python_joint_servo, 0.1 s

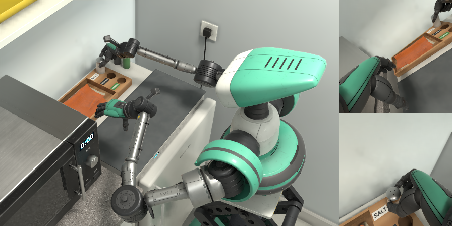R joints 71 15 -35 43 13 -54 84, 805 -248 939, 48 35 -80, 59 -81 0, 20, tips 15 21 124, 15 68 125, 7 45 62, -10 43 55, -22 42 51. L joints 73 41 -64 121 32 -85 64, 530 72 1006, 24 -2 -97, -97 7 -24, 92, tips 15 7 125, 21 -100 125, 4 -100 125, -13 -101 122, -27 -99 105. Torso joints 247. Base. Camera -111 995 2211, 29 -63 -72, -89 -46 5
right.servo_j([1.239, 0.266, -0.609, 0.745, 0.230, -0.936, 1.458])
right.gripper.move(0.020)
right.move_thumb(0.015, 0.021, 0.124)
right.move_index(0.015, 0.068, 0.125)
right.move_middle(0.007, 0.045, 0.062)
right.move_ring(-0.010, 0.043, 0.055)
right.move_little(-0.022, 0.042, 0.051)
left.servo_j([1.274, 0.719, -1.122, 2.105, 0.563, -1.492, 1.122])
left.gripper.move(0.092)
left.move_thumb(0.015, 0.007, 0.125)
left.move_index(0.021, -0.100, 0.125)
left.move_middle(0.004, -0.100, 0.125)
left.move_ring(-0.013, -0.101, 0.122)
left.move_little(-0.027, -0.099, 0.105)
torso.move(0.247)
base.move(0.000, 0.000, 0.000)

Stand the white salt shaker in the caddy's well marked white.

right.servo_j([1.236, 0.261, -0.610, 0.732, 0.226, -0.922, 1.461])
right.gripper.move(0.005)
right.move_thumb(0.016, 0.035, 0.121)
right.move_index(0.017, 0.055, 0.122)
right.move_ring(-0.010, 0.044, 0.055)
right.move_little(-0.021, 0.041, 0.051)
left.move_thumb(0.015, 0.006, 0.124)
left.move_middle(0.004, -0.101, 0.125)
left.move_ring(-0.012, -0.101, 0.122)
left.move_little(-0.028, -0.100, 0.104)
